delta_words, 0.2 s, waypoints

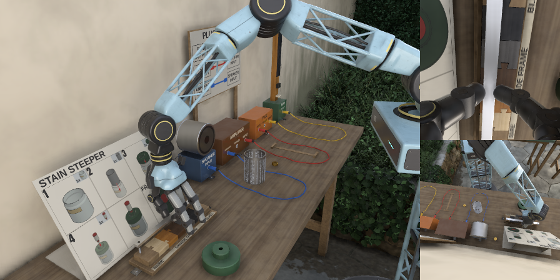R -139 613 854, 5 100 -3, 84 -6 -54, 9, tips 0 -18 175, 30 95 177, 0 14 177, -30 95 176. Camera 690, -1 40 92, 100 3 0

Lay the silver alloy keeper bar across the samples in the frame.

R left 1 down 8 away 1 tipaway 0 close 9t500519491i500500499m500472485r500500500
